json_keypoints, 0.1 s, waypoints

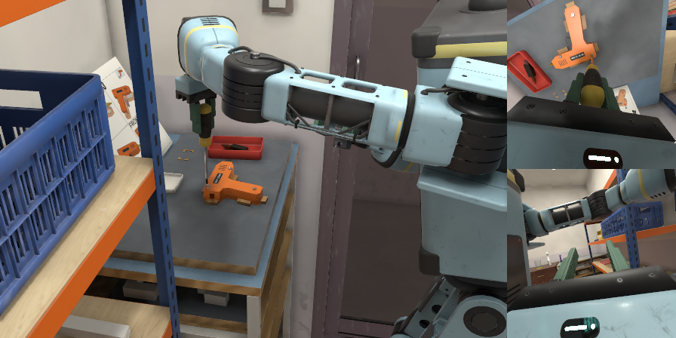R 276 34 1119, 10 90 42, 99 -11 1, 52. L 568 61 1079, 2 1 -100, 34 94 1, 29. Base. Camera 15 989 1571, 36 -79 -49, -91 -42 0
{"right": {"points": [264.2, -74.2, 1069.3, 240.2, 38.3, 1119.0, 312.0, 30.1, 1119.9]}, "left": {"points": [566.3, 59.9, 1198.5, 576.5, 84.2, 1078.9, 559.9, 37.8, 1078.2]}, "base": [0.0, 0.0, 0.000]}

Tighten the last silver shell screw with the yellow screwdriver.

{"right": {"points": [264.3, -74.9, 1069.5, 240.3, 37.8, 1118.8, 312.2, 29.9, 1119.0]}, "left": {"points": [567.3, 61.2, 1200.0, 567.3, 73.0, 1080.1, 569.6, 53.1, 1079.9]}, "base": [-0.3, 0.0, 0.000]}
